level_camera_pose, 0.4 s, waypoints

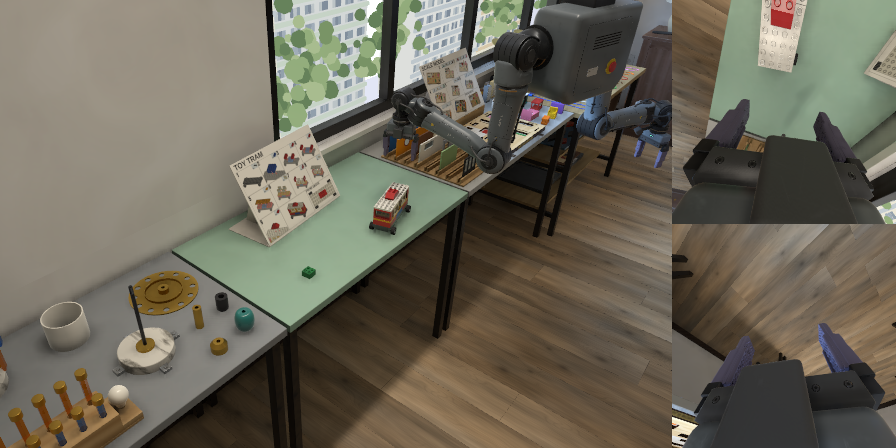R 1281 1003 2037, 0 100 0, 34 0 -94, 94. L 234 877 1821, 0 100 0, -91 0 41, 94. Base. Camera 1080, 0 54 84, 100 0 0
R820751759500600500534500406094 L559719705500600500409500541094 B500500500

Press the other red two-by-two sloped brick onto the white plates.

done
